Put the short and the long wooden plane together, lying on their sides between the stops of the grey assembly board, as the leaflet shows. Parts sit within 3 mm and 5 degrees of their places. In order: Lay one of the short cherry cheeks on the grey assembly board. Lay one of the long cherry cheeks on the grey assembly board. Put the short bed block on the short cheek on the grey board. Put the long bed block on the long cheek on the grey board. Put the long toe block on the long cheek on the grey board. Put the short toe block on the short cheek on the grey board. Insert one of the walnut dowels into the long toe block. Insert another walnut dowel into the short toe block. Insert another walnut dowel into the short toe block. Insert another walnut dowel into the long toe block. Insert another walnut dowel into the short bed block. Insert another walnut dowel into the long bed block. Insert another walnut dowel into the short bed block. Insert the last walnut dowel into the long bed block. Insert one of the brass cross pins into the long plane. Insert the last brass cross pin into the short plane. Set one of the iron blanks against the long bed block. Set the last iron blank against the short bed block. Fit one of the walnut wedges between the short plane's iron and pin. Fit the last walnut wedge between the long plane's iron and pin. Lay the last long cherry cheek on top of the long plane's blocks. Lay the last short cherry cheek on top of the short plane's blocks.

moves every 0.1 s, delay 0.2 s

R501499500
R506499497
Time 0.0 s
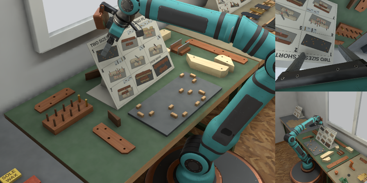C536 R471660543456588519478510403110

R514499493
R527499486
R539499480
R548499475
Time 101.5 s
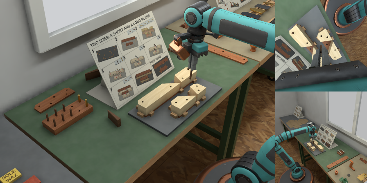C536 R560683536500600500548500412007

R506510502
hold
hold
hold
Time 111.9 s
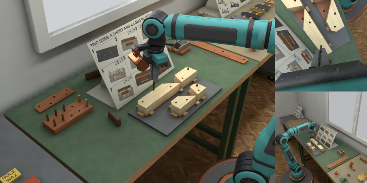C536 R523684520499600500548500412007

R559492514
R559494514
R558497513
R553503512
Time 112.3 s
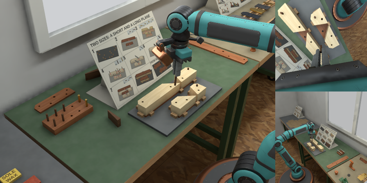C536 R545681525499600499548500412007

R544510510
R528516507
R514517504
R504511502
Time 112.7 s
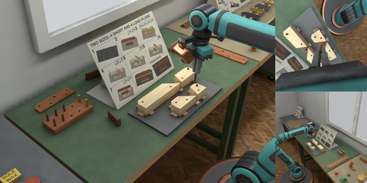C536 R563683529499600500548500412007

hold
hold
R501499500
hold
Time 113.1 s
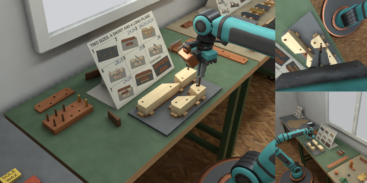C536 R565687529500600500548500412007

R501500500
R501504501500500499500
R501509501500500497500
R501512501
R500511500
R501509500
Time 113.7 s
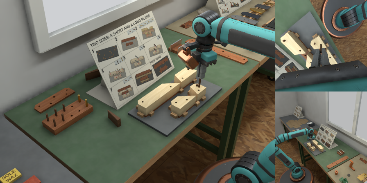C536 R565690530503600500548499412007

R501507500
R501508500
R500510500
R500514500
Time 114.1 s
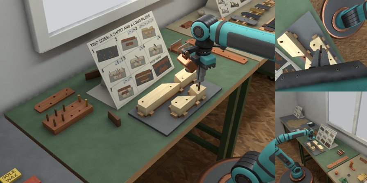C536 R565693530503600500548499412007

R501517500
R501517500
R501515500
R501511500
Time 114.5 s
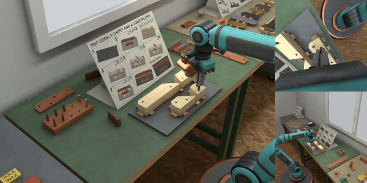C536 R565699530503600500548499412007

R501508500
R500506500
R500506500
R501506500
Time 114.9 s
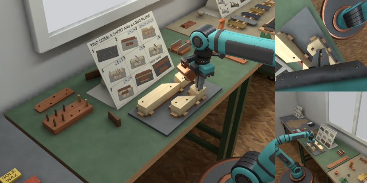C536 R565703530503600500548499412007

R501503500
R501501500
hold
hold
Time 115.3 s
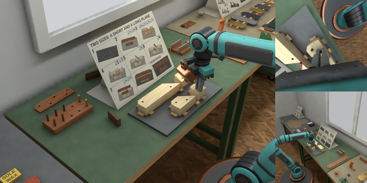C536 R565705530503600500548499412007

R501500500500500500510
hold
hold
hold
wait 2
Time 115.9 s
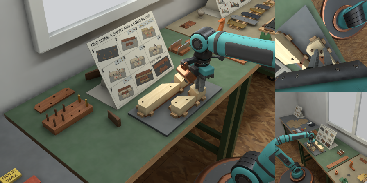C536 R565705530503600500548499412017

R500490500
R498479499
R489470498
R478468496
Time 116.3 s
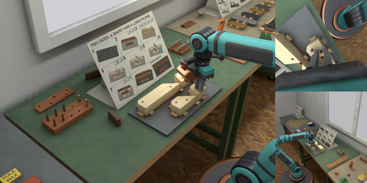C536 R565703530503600500548499412017

R463471494
R452476492500500500509
R444484491
R440490490499500501500
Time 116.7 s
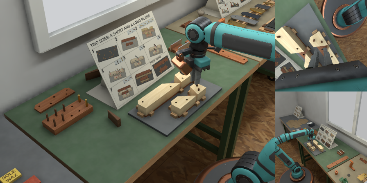C536 R555692528503600500548499412017

R438494490
R437495489
R437496489
R438497489500500502500
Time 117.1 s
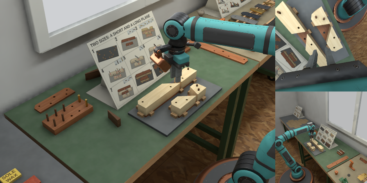C536 R533688524503600500548499412026

R438497489
R438496489
R437496489
R438497490
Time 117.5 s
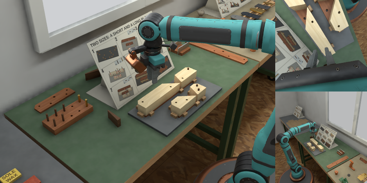C536 R510687520502600500548499412026

R438497490
R438496490
R438496489
R438496489
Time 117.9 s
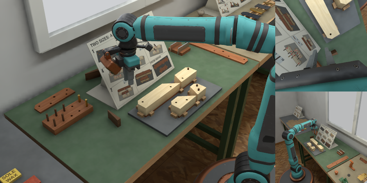C536 R486686517502600500548499412026

R438496489500500502500
R439496489
R439497489
R439499490
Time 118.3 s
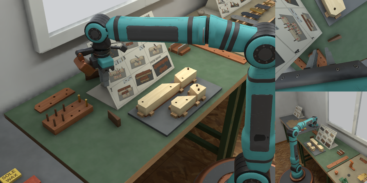C536 R462685513501600500548500412026

R439504490
R443509490
R453518491
R464524493
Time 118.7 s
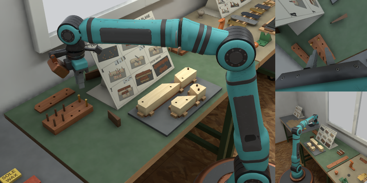C536 R439685509501600500548500412026

R479525497
R491521499
R499512500
hold
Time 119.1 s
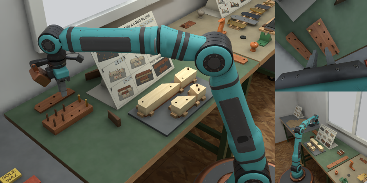C536 R427694507501600500548500412026

R500500500
hold
hold
R501504500
R501510500
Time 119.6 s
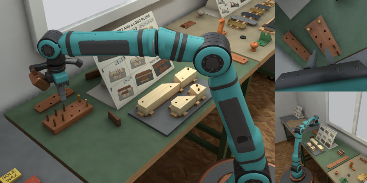C536 R426697507500600500548500412026

R501517500
R501519500
R501517500
R501513500
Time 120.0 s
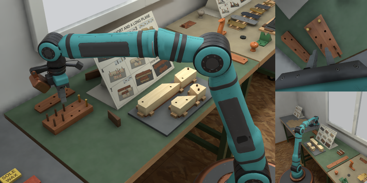C536 R426701507500600500548500412026

R501508500
R501504500
R501501500
hold
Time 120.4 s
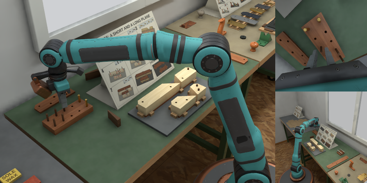C536 R426706507500600500548500412026

hold
R501499500500500501474
hold
hold
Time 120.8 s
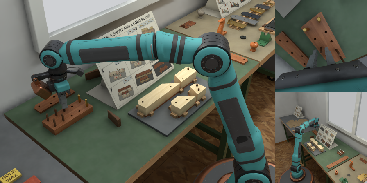C536 R426707507500600500548500412022

hold
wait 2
R501488500
R502477500
R504463500
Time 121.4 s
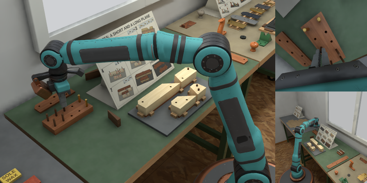C536 R426707507499600500548500412007

R506456501
R512452504
R518454507
R527457510
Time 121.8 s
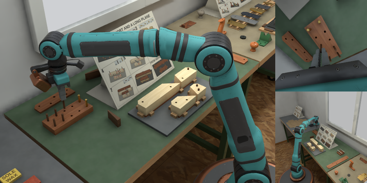C536 R428693507499600500548501412007

R534462513
R542466515
R548471517
R553476519500500499500
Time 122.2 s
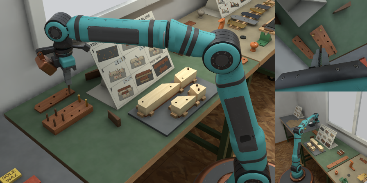C536 R438678511499600500548501412007

R557480521
R560484521
R561487522
R561491522
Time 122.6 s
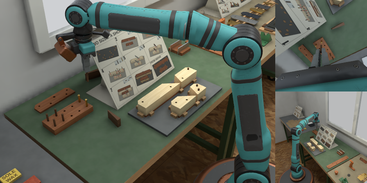C536 R457670518500600500548500412007

R561493522
R561496522
R562497522
R562498522
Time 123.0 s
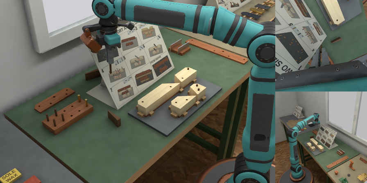C536 R480667526500600500548500412007

R562498522
R562499522
R561500522
R561501522
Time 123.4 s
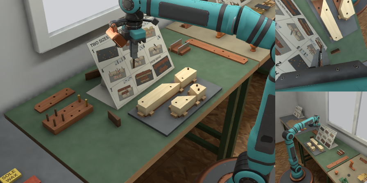C536 R503667535499600500548500412007

R561503522
R561508522
R560512521
R555518520
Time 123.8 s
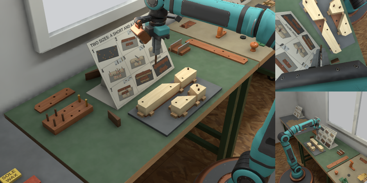C536 R525668543499600499548500412007

R549523517
R538530514
R528534510
R516532506
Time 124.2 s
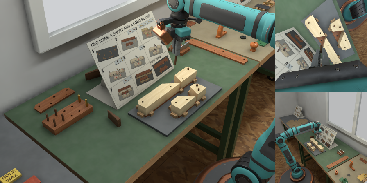C536 R545675550499600499548500412007

R508526503
R503514501
hold
hold
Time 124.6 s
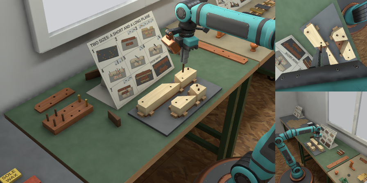C536 R550687552500600500548500412007

R501499499
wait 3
R500504500
R500508499
R500511499500500499500
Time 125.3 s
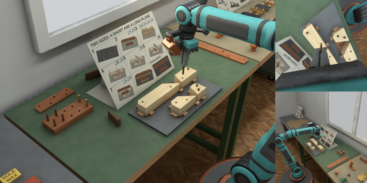C536 R550688552500600500548500412007

R501510499
R501509500
R501507500
R501508500
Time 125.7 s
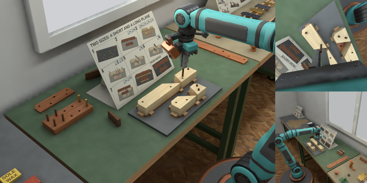C536 R550692552501600500548499412007

R501510499
R501514499
R501516499
R501516499
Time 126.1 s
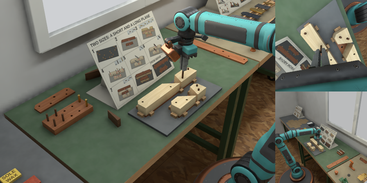C536 R550695552501600500548500412007

R501514499
R501511499
R501508500
R501506500
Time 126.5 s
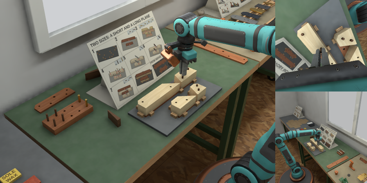C536 R550702552501600500548499412007

R501506500
R501505499
R500503499
hold
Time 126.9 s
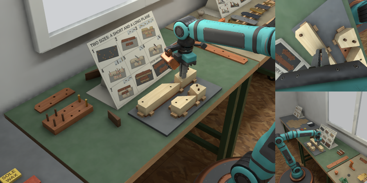C536 R550704552501600500548499412007

R501500500
hold
hold
R501500500501500500510
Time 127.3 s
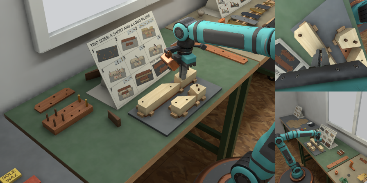C536 R550705552501600500548499412007

hold
hold
hold
hold
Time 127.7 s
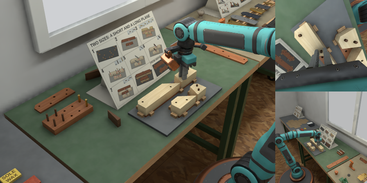C536 R550705552501600501548500412017

hold
R500489499
R499479498
R493470495
R485468491
R472470486
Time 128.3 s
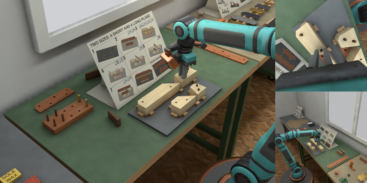C536 R550701552501600501548500412017

R462475481
R454482477
R449488474499500501509
R447493472
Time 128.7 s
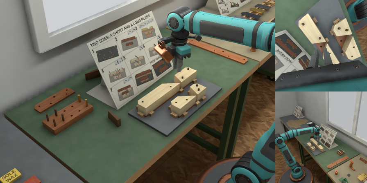C536 R539690547501600501548500412017

R446496472
R446498472
R445499472
R445500472
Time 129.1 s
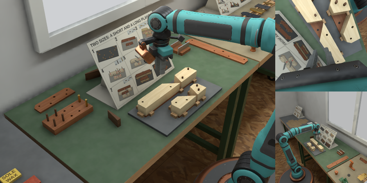C536 R519688537501600501548500412026

R445500472
R445500472
R445500472
R446500472
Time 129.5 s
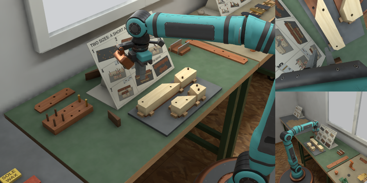C536 R498688527501600501548500412026

R446499472
R445499472
R445499472
R445500472
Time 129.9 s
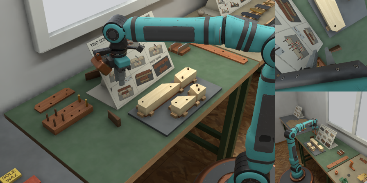C536 R478688516501600501548500412026

R446499472
R446499473
R446500473
R446501473
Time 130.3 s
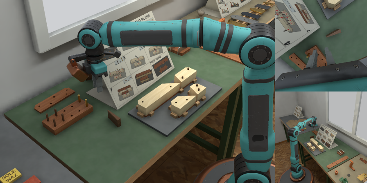C536 R457688506501600501548500412026

R447503473499500501500
R453509476
R462516480
R477519488
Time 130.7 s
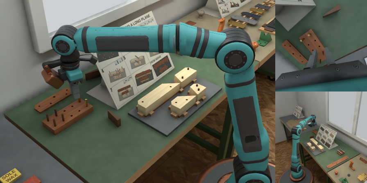C536 R437689496501600500548500412026

R489518494
R498511498
hold
hold
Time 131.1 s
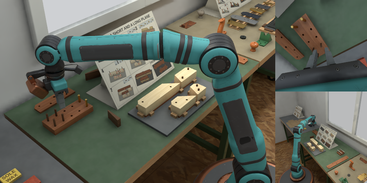C536 R428696492500600500548500412026

hold
R501504501
R501511501
R501517501
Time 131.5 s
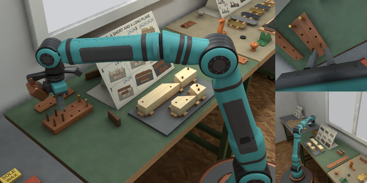C536 R428697491500600500548500412026

R501519501
R501516500
R501513500
R501508500
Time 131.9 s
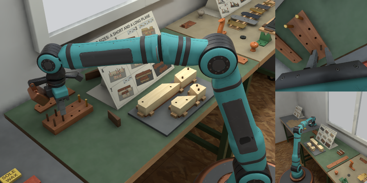C536 R428704492500600500548500412026

R501504500
R501501500
hold
R501499500500500500474
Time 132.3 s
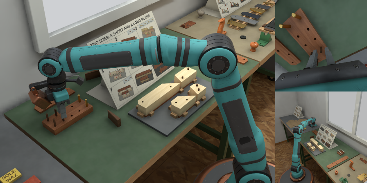C536 R428706492500600500548500412026

hold
hold
hold
hold
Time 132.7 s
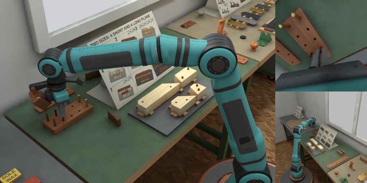C536 R428707492500600500548500412007

hold
R501489501
R502479501
R507469501
R514467502
R528470505
